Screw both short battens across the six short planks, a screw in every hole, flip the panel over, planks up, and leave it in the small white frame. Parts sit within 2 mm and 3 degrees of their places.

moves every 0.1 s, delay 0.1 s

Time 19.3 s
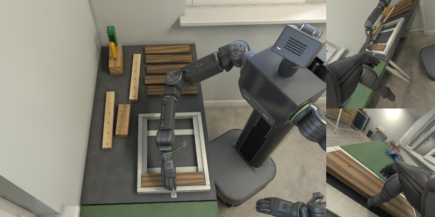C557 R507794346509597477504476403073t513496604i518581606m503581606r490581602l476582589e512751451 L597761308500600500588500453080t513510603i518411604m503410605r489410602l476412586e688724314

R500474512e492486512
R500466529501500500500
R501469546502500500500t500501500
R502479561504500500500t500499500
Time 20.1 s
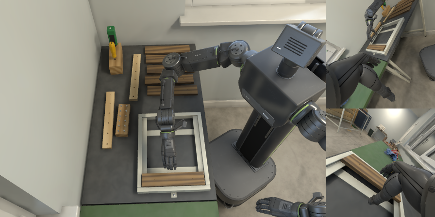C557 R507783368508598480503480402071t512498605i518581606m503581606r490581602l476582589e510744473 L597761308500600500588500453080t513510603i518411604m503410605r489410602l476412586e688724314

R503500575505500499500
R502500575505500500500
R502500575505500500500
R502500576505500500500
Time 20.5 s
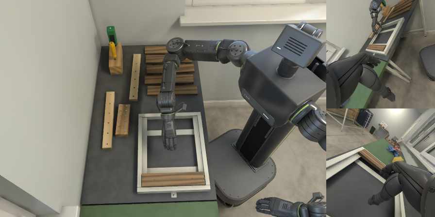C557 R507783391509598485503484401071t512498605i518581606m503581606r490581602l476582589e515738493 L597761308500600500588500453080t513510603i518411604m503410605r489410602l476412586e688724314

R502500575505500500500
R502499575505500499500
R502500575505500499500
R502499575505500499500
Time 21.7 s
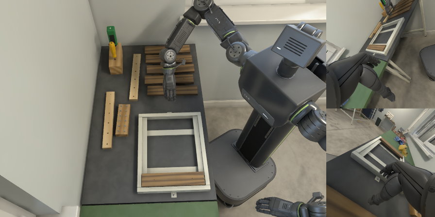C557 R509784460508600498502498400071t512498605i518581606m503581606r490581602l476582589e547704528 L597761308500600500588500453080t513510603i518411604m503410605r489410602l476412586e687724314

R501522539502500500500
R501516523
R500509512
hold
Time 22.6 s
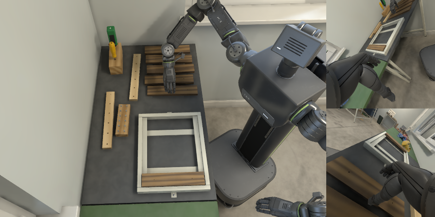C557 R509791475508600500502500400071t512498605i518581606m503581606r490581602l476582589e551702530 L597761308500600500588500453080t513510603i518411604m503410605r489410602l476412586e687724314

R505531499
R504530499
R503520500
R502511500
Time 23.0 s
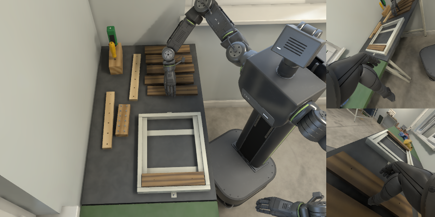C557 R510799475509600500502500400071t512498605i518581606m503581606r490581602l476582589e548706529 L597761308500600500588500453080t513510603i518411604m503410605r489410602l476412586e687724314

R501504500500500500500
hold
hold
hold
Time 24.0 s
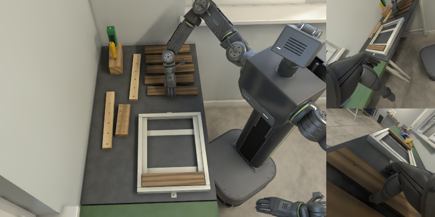C557 R510802475509600500502500400057t513504605i518573606m503573606r490573602l477573592e546707528 L597761308500600500588500453080t513510603i518411604m503410605r489410602l476412586e687724314

Rt501518500i500494501m501499500
Rt502530497i500485500m501493499r500496500
Rt501528496i500486499
Rt501528494i499483498m500491498l500498500
Rt501529494m500491499l500497500
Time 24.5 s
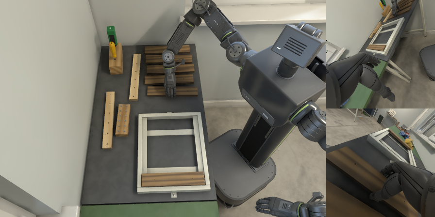C557 R510802475509600500502500400054t513508606i518575606m504575605r490575602l477576591e546707528 L597761308500600500588500453080t513510603i518411604m503410605r489410602l476412586e687724314

R501497501i500482499
R501487501r500495500
R501474499
R501458493
R501449485
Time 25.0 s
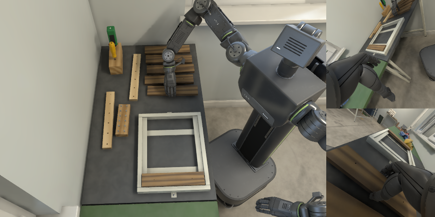C557 R510799475509600500502500400054t514508605i518575606m503575605r489574602l477573591e548706529 L597761308500600500588500453080t513510603i518411604m503410605r489410602l476412586e687724314

R501453468
R500465451500500499500
R500481438
R499491431500500498500
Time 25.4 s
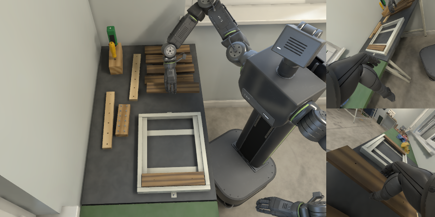C557 R510785467509600501502501400054t514508605i518574606m503575605r489574602l477573591e551701529 L597761308500600500588500453080t513510603i518411604m503410605r489410602l476412586e687724314

R499497428
R500498427499500499500
R500499427499500499500
R500499426
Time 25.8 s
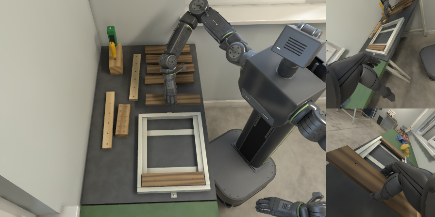C557 R510783445511599502502501400054t514508605i518574606m503575605r489574602l477573591e539710525 L597761308500600500588500453080t513510603i518411604m503410605r489410602l476412586e687724314

R500499427499500499500e458548460
R500499427499500499500t499529494r501495500e459544454
R500498427
R500499427
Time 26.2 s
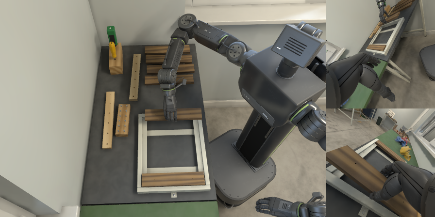C557 R510783423512599501503501400054t513508605i518574606m503575605r490574602l477573591e526726514 L597761308500600500588500453080t513510603i518411604m503410605r489410602l476412586e687724314

R500499427499500499500
R500499427
R500500427
R500501427500499499500
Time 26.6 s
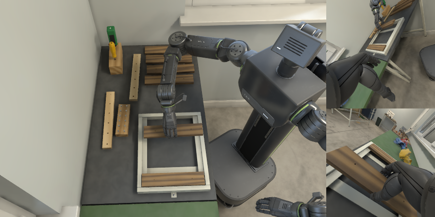C557 R509783400514599501503500400054t512508605i518574606m504575605r490575602l477573591e515737495 L597761308500600500588500453080t513510603i518411604m503410605r489410602l476412586e688724314

R500505429
R501509434
R501513446t502529494
R501514460
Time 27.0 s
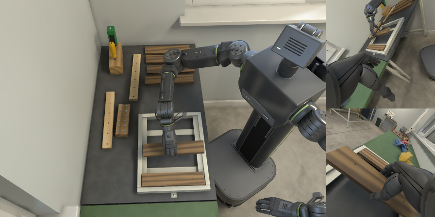C557 R509784377515599501503501400054t512508605i518574606m504575605r490575602l477573591e510744473 L597761308500600500588500453080t513510603i518411604m503410605r489410602l476412586e688724314

R500511476
hold
hold
hold
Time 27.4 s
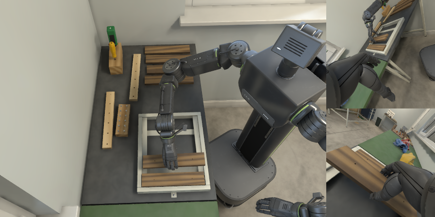C557 R509788366515599501504501400054t513508605i518574606m504575605r490575602l477573591e510746463 L597761307500600500588500453080t513510603i518411604m503410605r489410602l476412586e688724314

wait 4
R500499502
hold
R500499502
hold
hold
R500505504500499501500
R501510505500499502500
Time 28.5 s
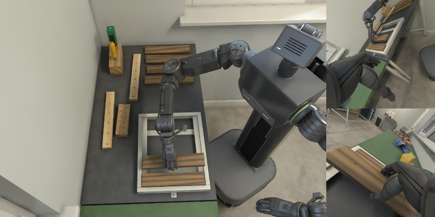C557 R509788366515599501504501400054t513508605i518574606m504575605r490575602l477573591e510747463 L597761308500600500588500453080t513510603i518411604m503410605r489410602l476412586e688724314

R501514505
R500513504500499501500
R496510503
R493506501500499501500
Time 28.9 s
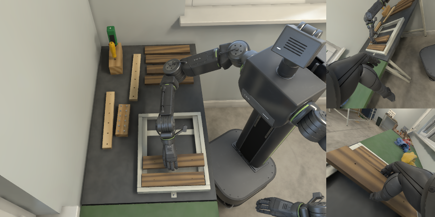C557 R509792367513599501504501400054t513508605i518574606m504575605r490574602l477573591e510748464 L597761308500600500588500453080t513510603i518411604m503410605r489410602l476412586e688724314

R495507501499500504500
R498509501499500507500
R501508501
hold
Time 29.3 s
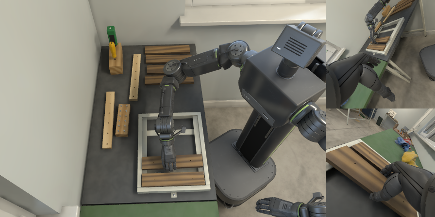C557 R507795367510599501505501400054t513508605i518574606m504575605r490574602l477573591e511749464 L597761307500600500588500453080t513510603i518411604m503410605r489410602l476412586e688724314

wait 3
Rt500515499i499491500m500496500r500497500
Rt501500500i500499500m500499500r500500501
Rt500499500i500501500m500501500r500501500l500501500
Rt500499500i500502500m500502500r500502500l500502500
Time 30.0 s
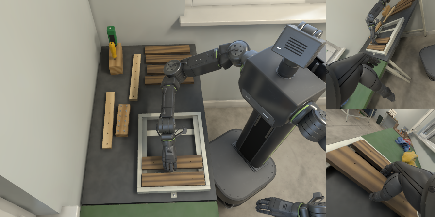C557 R507796367507600501505500400056t514506605i518575606m504575605r490575603l477573591e511749464 L597761308500600500588500453080t513510603i518411604m503410605r489410602l476412586e688724314

Rt500499500i500502500m500503500r500503500l500502500
Rt500498500i500503500m500503500r500503500l500503500
Rt499493500i500506500m500505500r500505500l500507498
Ri500504500m500506500
hold
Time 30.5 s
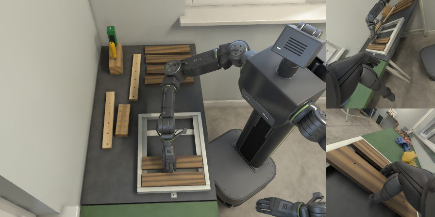C557 R507796368507600501505500400064t514502605i518580606m504578605r490579603l477579590e511749464 L597761308500600500588500453080t513510603i518411604m503410605r489410602l476412586e688724314

Ri500499500m499506500r499500499
Rm499505499
Rm499505499
R500499501497500500500m499505499e499498504
R500496502490501499500m500506499r500501500
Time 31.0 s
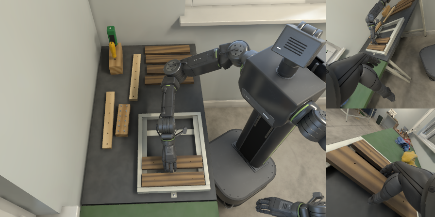C557 R507796368507600501505500400071t513498605i518581606m503581605r489581602l477582589e511749464 L597761308500600500588500453080t513510603i518411604m503410605r489410602l476412586e688724314

R500494504484501498500
R500492505479501497500
R499492502481501498500m500501500
R499494494m500496501
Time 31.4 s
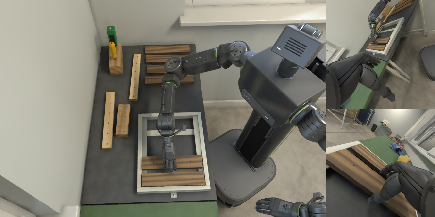C557 R507794368509598484504484401073t513498605i518581606m503586604r489582602l477582589e512750470 L597761307500600500588500453080t513510603i518411604m503410605r489410602l476412586e688724314

R500497486m500495501
R500499481
R499500482499500500500
R498499488t499501500
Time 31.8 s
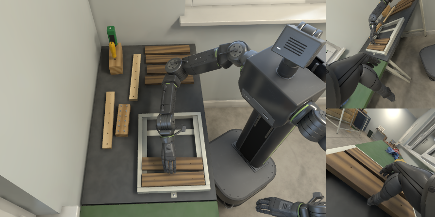C557 R507793363510597477503476403072t513497605i518581606m503582605r489582602l477582589e513752470 L597761308500600500588500453080t513510603i518411604m503410605r489410602l476412586e688724314

R497499494
hold
Rt500502500
Rt500502500
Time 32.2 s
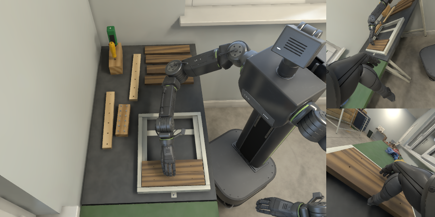C557 R506793361510597476503476403071t513497605i518581606m503581605r489582602l477582589e513753467 L597761308500600500588500453080t513510603i518411604m503410605r489410602l476412586e688724314

Rt500501500
Rt500501500
hold
R500492503t500501500
R500479508
R500470521
R501469540502500500500
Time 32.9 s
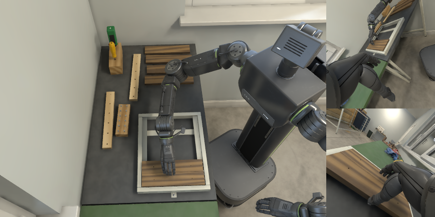C557 R506789363509597476503476403070t513498605i518581606m503581605r489582602l477582589e512751469 L597761307500600500588500453080t513510603i518411604m503410605r489410602l476412586e688724314

R500476557503500500500
R500485569504500500500
R500493574504500500500
R500497576504499499500
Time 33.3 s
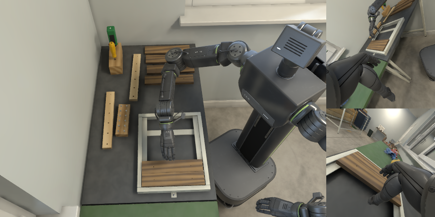C557 R506783378509597479503478402070t513498605i518581606m503581605r489582602l477582589e513746481 L597761308500600500588500453080t513510603i518411604m503410605r489410602l476412586e688724314

R501499577505499499500
R500500577505499499500
R501500577505500500500
R500500577505500500500
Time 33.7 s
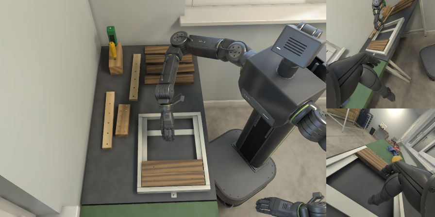C557 R506783402509598483503483402070t513498605i518581606m503581605r489582602l477582589e519738501 L597761308500600500588500453080t513510603i518411604m503410605r489410602l476412586e688724314

R501500577505500500500
R500500577505500500500
R500500577505500500500
R500500577504500500500
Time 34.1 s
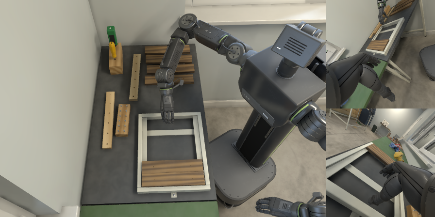C557 R506783426509599488503487401070t513498605i518581606m503581605r489582602l477582589e529724516 L597761308500600500588500453080t513510603i518411604m503410605r489410602l476412586e688724314

R500500578504500499500
R500500578504500500500e534456519
R500499578505500500500
R499499577505500500500
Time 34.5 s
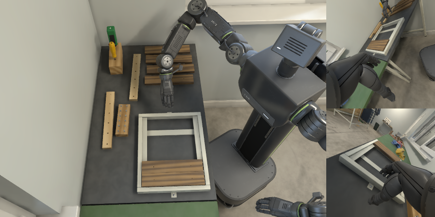C557 R505783449509599492503492400070t513498605i518581606m503581605r489582602l477582589e539708525 L597761308500600500588500453080t513510603i518411604m503410605r489410602l476412586e687724314

R500500577505500500500
R500502578505500500500
R500507576504500500500
R500514574504500500500
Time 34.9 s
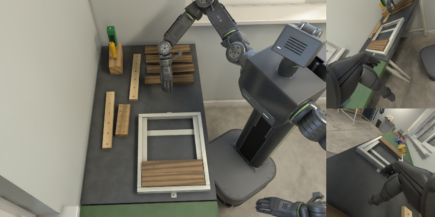C557 R505783473509600497503496400070t513498605i518581606m503581605r489582602l477582589e549699528 L597761308500600500588500453080t513510603i518411604m503410605r489410602l476412586e687724314

R500520564
R500523550
R501520533502499500500
R501513518
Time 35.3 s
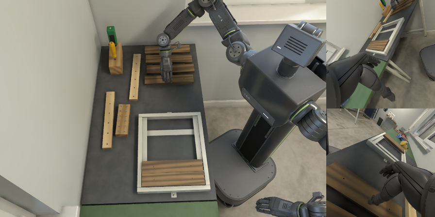C557 R505789492509600499503498400070t513498605i518581606m503581605r489582602l477582589e552699530 L597761308500600500588500453080t513510603i518411604m503410605r489410602l476412586e687724314

hold
R501502503501500500500
hold
hold
hold
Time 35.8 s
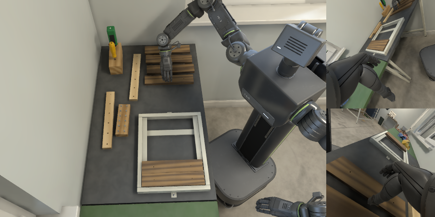C557 R505791495509600500503500400070t513498605i518581606m503581605r489582602l477582589e552700530 L597761308500600500588500453080t513510603i518411604m503410605r489410602l476412586e687724314

hold
R500499499
hold
hold
R501500499
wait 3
R501511500
R502522499
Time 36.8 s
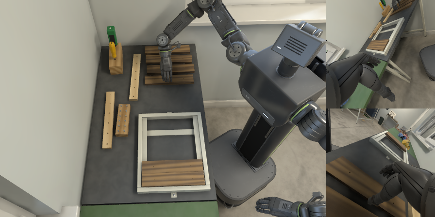C557 R505791495509600500503500400070t513498605i518581606m503581605r489582602l477582589e552700530 L597761308500600500588500453080t513510603i518411604m503410605r489410602l476412586e687724314

R502530499
R503529500
R502520500
hold
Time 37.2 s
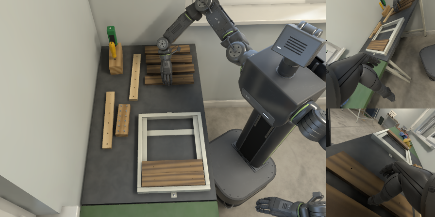C557 R505800495509600500503500400070t513498605i518581606m503581605r489582602l477582589e548705529 L597761308500600500588500453080t513510603i518411604m503410605r489410602l476412586e687724314

hold
hold
hold
Rt500505500i499496500m500495500r500493500l500495502
Rt500511500i499491500m500489500r500488500l500490503
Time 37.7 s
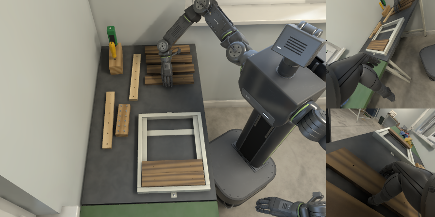C557 R506801495509600500504500400070t513498605i518581606m503581605r489582602l477582589e548705529 L597761308500600500588500453080t513510603i518411604m503410605r489410602l476412586e687724314

Ri500490500m500489500r500494500l500494502
Rt500498500i500498500m500495500r500495500l500496500
Rt500506500m500499500r500499500l499500499
Rt501520499i500495500m500497499r500498500l499501499
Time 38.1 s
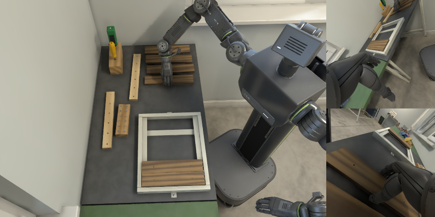C557 R506801495509600500504500400057t513503605i518573606m503573606r489573602l478571593e548705529 L597761308500600500588500453080t513510603i518411604m503410605r489410602l476412586e687724314

Rt502534495i500487499m500494499r500497500l499501499
Rt501535493i500484498m500491498r501495500l500504499
Ri500483498m500489498
Ri500482498l500502499
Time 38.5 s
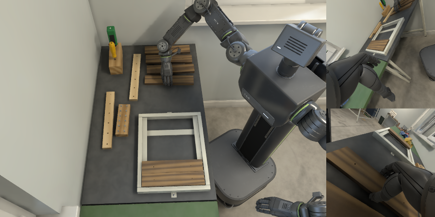C557 R506801495509600500504500400054t514507605i518573606m503573605r489573602l477570593e548705529 L597761308500600500588500453080t513510603i518411604m503410605r489410602l476412586e687724314

R501493500l499502500
R501481500
R501464496
R501450489
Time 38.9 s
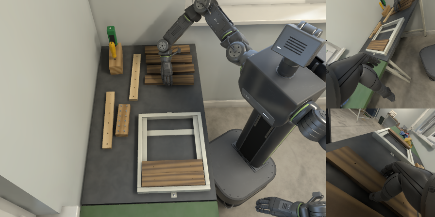C557 R506800495509600500503500400054t514507605i518573605m503573605r490573602l477573592e548704529 L597761308500600500588500453080t513510603i518411604m503410605r489410602l476412586e687724314

R501448474t499530494i499484499m501490499r500495500
R502459456500500499500t499527495i499486499
R502475440t498525496m501491499
R502488430i500487500r500496500
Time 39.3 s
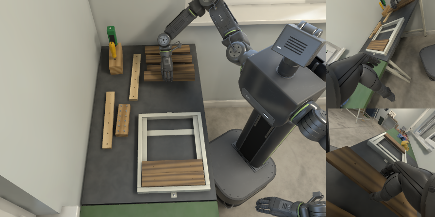C557 R506785488509600501503500400054t514507605i517573605m503573605r489573602l477574592e553697530 L597761308500600500588500453080t513510603i518411604m503410605r489410602l476412586e687724314

R502495426499500499500t500531494i500484499m500490499r501495500
R502498424499500499500t500533493i500483499m500489499
R503498424m500489498l500499500
R502498424499500499500i500482498
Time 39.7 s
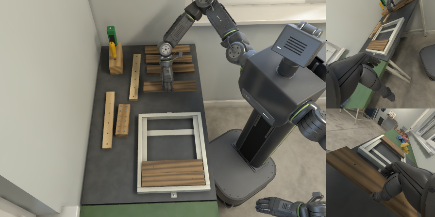C557 R506783466511599501504501400054t513507605i517573606m503573606r489573602l477574592e547700528 L597761308500600500588500453080t513510603i518411604m503410605r489410602l476412586e687724314

R502498424t501531494i500484499m501489498
R502499424499501499500t500529495i500485499m501490499r500495500
R502499424499501499500t501531494i499484499
R503499424t501533492i499483498m500489498l500499500
